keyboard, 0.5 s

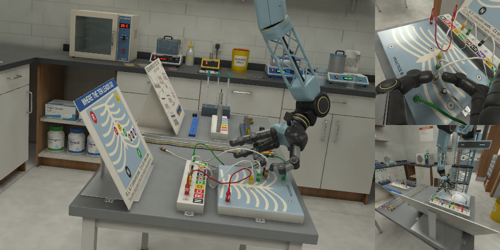R 278 432 1332, -55 63 -55, -76 -11 64, 16, tips 0 -21 158, 30 125 157, 0 19 160, -30 125 157. Camera 1298, 2 24 97, 100 -9 0

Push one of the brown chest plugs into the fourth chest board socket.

> x12 thumb 0 6 0 middle 0 -6 0
